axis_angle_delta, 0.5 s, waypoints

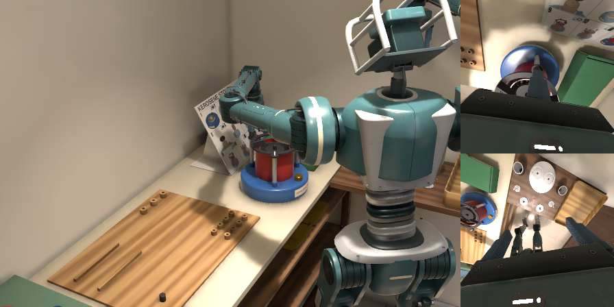R 524 -243 516, 0 0 -100, 0 -100 0, 110. L 600 295 217, 0 1 -100, 81 -58 -1, 0. Base. Camera -1281 575 1101, 88 -9 -46, -12 -99 -3

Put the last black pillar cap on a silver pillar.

right position: 0.0 0.0 0.1
left position: -1.3 0.7 1.7; rotation: 0.30 -0.95 -0.09 0.1; gripper: 3.4
base: 0.0 0.0 0.0
